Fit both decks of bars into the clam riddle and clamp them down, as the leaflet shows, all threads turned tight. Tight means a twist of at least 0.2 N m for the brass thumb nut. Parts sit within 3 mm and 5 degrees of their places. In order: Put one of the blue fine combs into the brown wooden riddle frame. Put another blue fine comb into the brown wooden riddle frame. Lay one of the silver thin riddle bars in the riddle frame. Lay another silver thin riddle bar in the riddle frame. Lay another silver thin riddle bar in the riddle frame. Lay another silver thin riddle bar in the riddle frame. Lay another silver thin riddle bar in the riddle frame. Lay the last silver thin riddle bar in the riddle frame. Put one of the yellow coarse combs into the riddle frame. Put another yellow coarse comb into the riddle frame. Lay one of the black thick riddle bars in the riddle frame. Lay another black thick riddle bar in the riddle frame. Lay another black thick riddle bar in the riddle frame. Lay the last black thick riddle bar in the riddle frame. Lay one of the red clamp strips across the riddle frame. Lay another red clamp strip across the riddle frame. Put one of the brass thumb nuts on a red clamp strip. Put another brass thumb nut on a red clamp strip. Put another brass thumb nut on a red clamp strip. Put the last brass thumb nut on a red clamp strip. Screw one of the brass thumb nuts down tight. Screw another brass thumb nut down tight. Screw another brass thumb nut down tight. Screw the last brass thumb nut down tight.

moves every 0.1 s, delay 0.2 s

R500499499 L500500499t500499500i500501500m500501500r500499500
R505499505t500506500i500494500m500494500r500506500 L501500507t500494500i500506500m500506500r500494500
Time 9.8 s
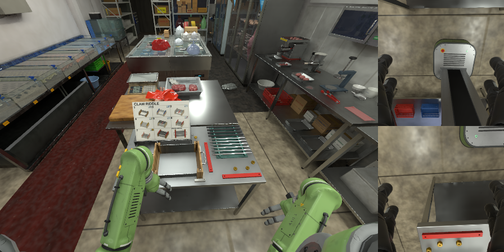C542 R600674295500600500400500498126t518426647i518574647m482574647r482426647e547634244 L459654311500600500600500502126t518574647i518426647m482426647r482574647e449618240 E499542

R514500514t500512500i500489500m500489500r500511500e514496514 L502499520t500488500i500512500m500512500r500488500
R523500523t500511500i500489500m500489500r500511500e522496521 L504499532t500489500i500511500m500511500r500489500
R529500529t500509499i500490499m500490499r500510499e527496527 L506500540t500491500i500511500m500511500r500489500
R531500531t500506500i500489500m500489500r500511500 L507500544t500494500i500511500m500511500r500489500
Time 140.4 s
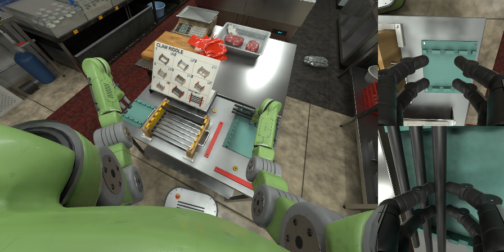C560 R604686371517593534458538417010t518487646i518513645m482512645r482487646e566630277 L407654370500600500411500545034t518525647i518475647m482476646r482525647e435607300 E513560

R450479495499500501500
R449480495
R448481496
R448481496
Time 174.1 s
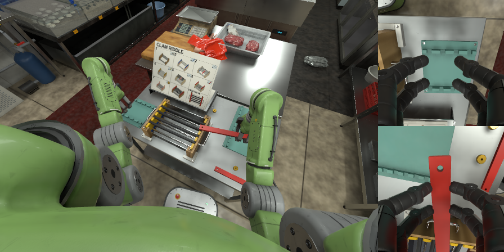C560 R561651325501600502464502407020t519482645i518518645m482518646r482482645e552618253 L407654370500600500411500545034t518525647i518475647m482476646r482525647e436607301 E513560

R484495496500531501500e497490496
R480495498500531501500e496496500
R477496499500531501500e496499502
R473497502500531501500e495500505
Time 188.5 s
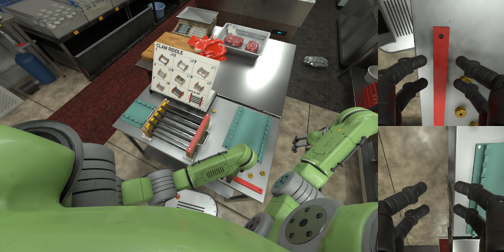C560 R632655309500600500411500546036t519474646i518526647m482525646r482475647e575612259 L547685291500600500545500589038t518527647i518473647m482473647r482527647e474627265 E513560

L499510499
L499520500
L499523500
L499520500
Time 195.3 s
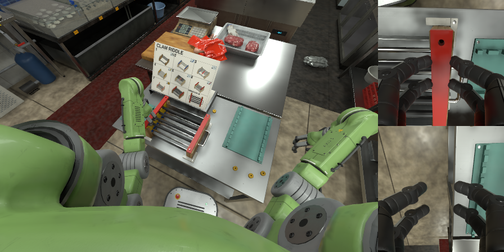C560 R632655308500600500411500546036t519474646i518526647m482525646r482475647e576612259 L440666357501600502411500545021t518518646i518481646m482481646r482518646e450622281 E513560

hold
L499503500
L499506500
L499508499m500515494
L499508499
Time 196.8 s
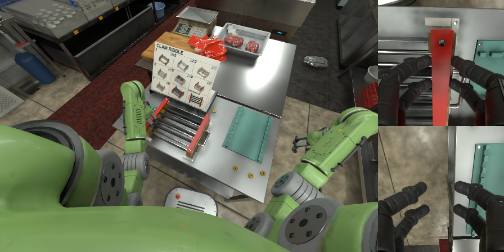C560 R632655308500600500411500546036t519474646i518526647m482525646r482475647e576612259 L440670357501600502411500545024t518520646i518480646m482480646r482520646e450624281 E513560

Lt500505500i500496500m500495500r500505500
Lm500496500
Lt500503500
Li500499500
L499495499t500501500r500501500
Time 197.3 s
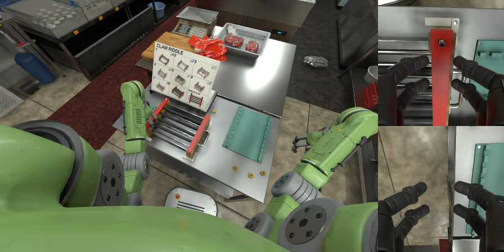C560 R632655308500600500411500546036t519474646i518526647m482525646r482475647e576612259 L440670357501600502411500545034t518525647i518475646m482475647r482525647e450624281 E513560

L499487499
L499478499
L500470499
L500469499
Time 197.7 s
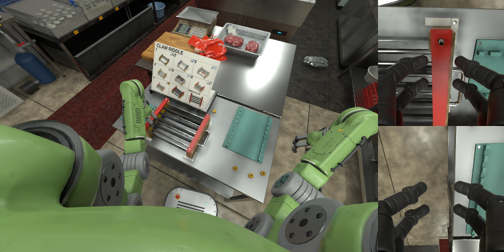C560 R632655308500600500411500546036t519474646i518526647m482525646r482475647e576612259 L440666357501600502411500545035t518526647i518475646m482474647r482526647e450622281 E513560

L500475499
L500483499
L499492500
hold
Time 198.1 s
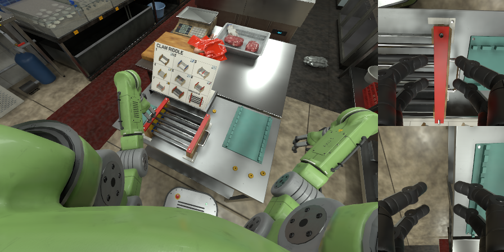C560 R632655309500600500411500546036t519474646i518526647m482525646r482475647e576612259 L440656357501600503411499545035t518526647i518475646m482474647r482526647e450617282 E513560

hold
hold
B501503504
B503512517
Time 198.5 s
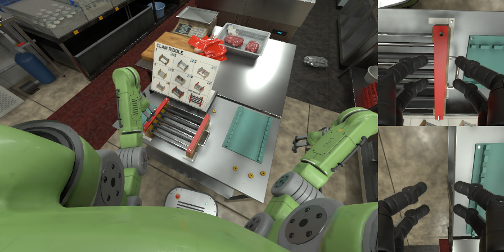C560 R632655308500600500411500546036t519474646i518526647m482525646r482475647e576612259 L440654357501600502411500545035t518526647i518475646m482474647r482526647e450616283 E513560

B505525534
L495502501 B507537549
B508545560
B508547564
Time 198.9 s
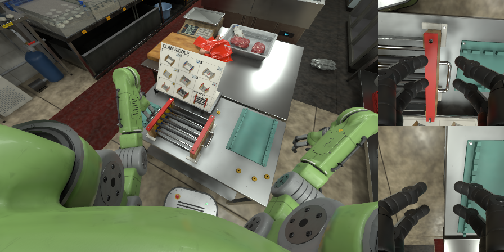C559 R630656309499600500411499546036t519474646i518526647m482525646r482475647e573612260 L439653358500600503411499545035t518526647i518475646m482474647r482526647e446616285 E513560

L498500499500500499500 B508545562
B507539553
B505530540
B503517523
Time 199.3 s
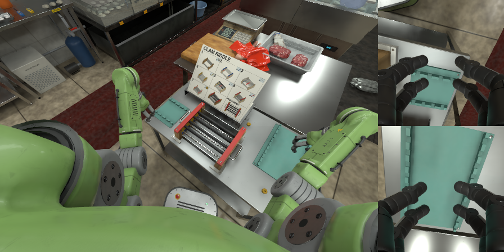C560 R632655308501600499411501546036t519474646i518526647m482525646r482475647e578611257 L441655356502600502411501545035t518526647i518475646m482474647r482526647e451615281 E513560

hold
hold
hold
hold
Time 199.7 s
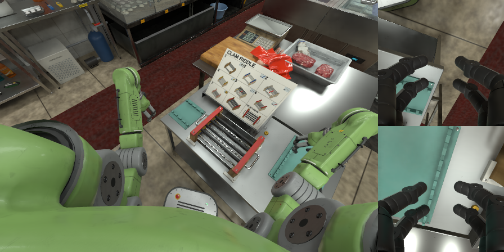C560 R633655308501600500411501546036t519474646i518526647m482525646r482475647e578611258 L442654356502600502411501545035t518526647i518475646m482474647r482526647e452615282 E513560

L496501500
hold
hold
hold
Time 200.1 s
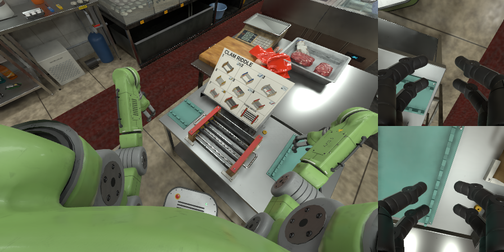C560 R632655309500600500411500546036t519474646i518526647m482525646r482475647e575612259 L440654357501600502411500545035t518526647i518475646m482474647r482526647e449616283 E513560

hold
R503505488
R504510476
R505514465500501500500
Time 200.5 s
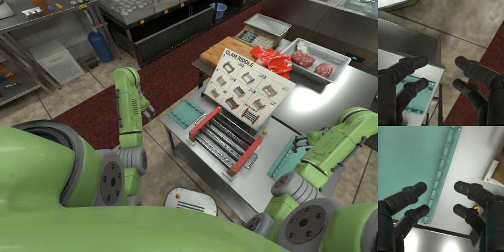C560 R632655308500600500411500546036t519474646i518526647m482525646r482475647e576612259 L441654357501600502411500545035t518526647i518475646m482474647r482526647e450616283 E513560

R506517457
R507520454500501500500
R508520454
R508520454
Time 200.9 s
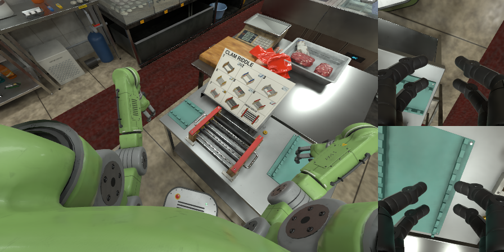C560 R634661295500600500412500547036t519474646i518526647m482525646r482475647e573616251 L440654357501600502411500545035t518526647i518475646m482474647r482526647e450616283 E513560

R508520455499501500500
R508520454
R508520454500501499500
R508520454500501499500
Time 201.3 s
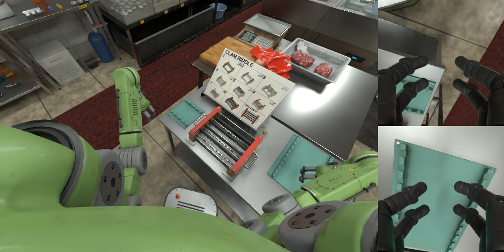C560 R638670275500600500412499548036t519474646i518526647m482525646r482475647e569620244 L440654357501600502411500545035t518526647i518475646m482474647r482526647e450616283 E513560

R507519454499501500500
R507519454499501500500
R508519456
R506515465
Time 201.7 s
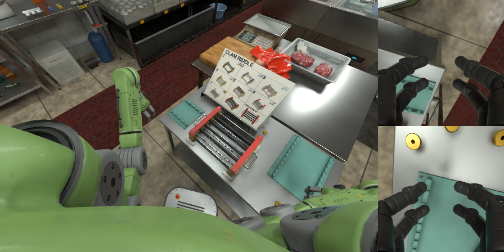C560 R641679256499600501413499549036t519474646i518526647m482525646r482475647e567624239 L440654357501600502411500545035t518526647i518475646m482474647r482526647e450616283 E513560

R504510475499501499500
R502505487
R500501495
R499499499500500500500
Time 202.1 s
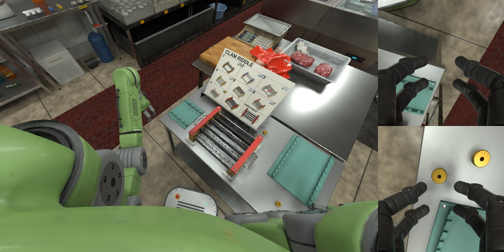C560 R644686240500600501413499550036t519474646i518526647m482525646r482475647e567626236 L440654357501600502411500545035t518526647i518475646m482474647r482526647e450616283 E513560

hold
R500501500
R499508500
R498516501
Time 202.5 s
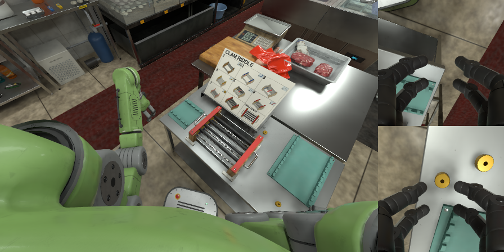C560 R644687239500600500413500550036t519474646i518526647m482525646r482475647e568626236 L441654357501600502411500545035t518526647i518475646m482474647r482526647e450616283 E513560

R498519501
R499517500
R499510500
hold
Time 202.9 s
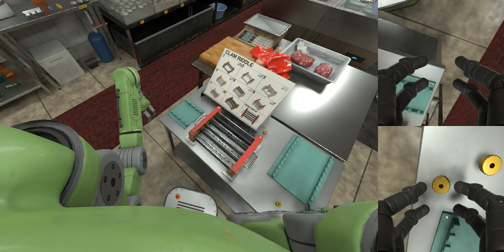C560 R644694240499600500413499550036t519474646i518526647m482525646r482475647e567628236 L440654357501600502411500545035t518526647i518475646m482474647r482526647e450616283 E513560

hold
hold
Rt500505500i500494500m500495500r500506500
Rt500511500i500489500m500490500r500510500
Rt500506499i500491498m500491498r500509498
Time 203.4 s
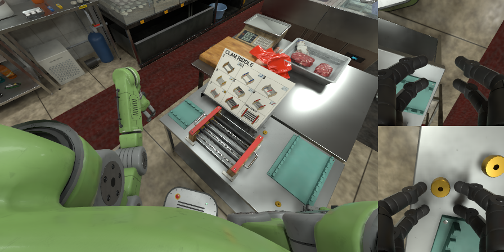C560 R644695240500600500413500550033t519475646i518525647m482525646r482476647e567628236 L440654357501600502411500545035t518526647i518475646m482474647r482526647e450616283 E513560

Rt500501500i500499500m500499500r500501500
Rm500497501r500503500
Rt500510497i500487496m500489497r500512496
Rt500520492i500472487m500474488r500526488
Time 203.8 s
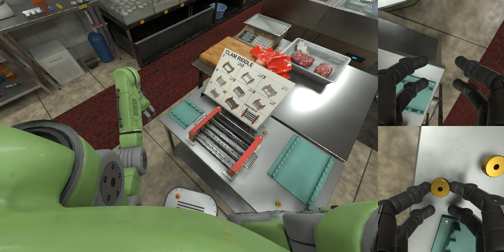C560 R644695240500600500413500550023t519480647i518519646m482518646r482482646e567628236 L440654357501600502411500545035t518526647i518475646m482474647r482526647e450616283 E513560

Rt500527487i500463479m500468480r500532481
Rt500524489i500467482m500479488r500521488
Ri500469484m500482490r500518490
Rt500521491i500471486m500484492r500516492
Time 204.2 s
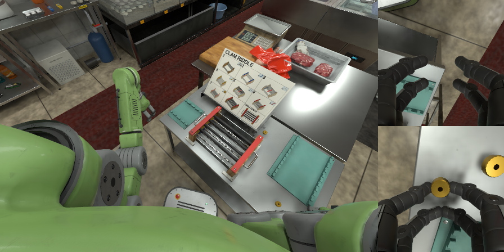C560 R644695240500600500413500550018t519483646i518517646m482506642r482495641e567628236 L440654357501600502411500545035t518526647i518475646m482474647r482526647e450616283 E513560

Rt500519492i500472487m500486493r500514493
Rt500518493i500474489m500487494r500513494
R499493499t500517493i500476490m500488495r500511495e500494500 Le500501500
R499481500t500516493i500477490m500489495r500510495
R494474510t500515494i500478491m500491496r500509496
R486475528499500500500t500514495i500479492m500492497r500508497
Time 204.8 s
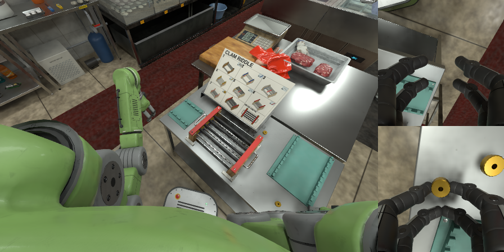C560 R644694240500600500413500550018t519483646i518517646m482506643r482495642e567628236 L440654357501600502411500545035t518526647i518475646m482474647r482526647e450617283 E513560

R482479541t500513495i500480492m500493497r500507497
R479483546500500500500i500481493m500494497r500506497
R478485547t500512495i500482493m500495497r500505497
R479485547i500483494m500496498r500504498
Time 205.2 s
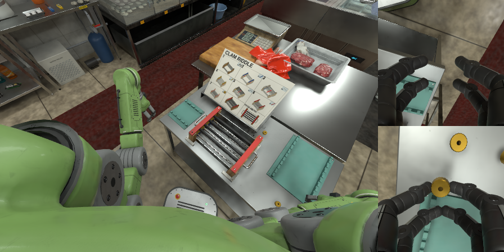C560 R638684253501600499413501550019t519483647i518517646m482507643r482495643e563626238 L441655357501600502411500545035t518526647i518475646m482474647r482526647e450617284 E513560

R479485548t500511496i500484494
R479486548
R478485548
R478485548
